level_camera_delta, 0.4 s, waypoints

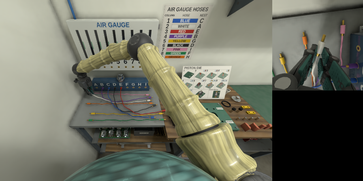R -394 601 588, 0 100 0, 39 0 92, 13. Base. Camera 1564, 0 70 72, 100 0 0

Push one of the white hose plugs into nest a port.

R503486508500534500487 B500500500
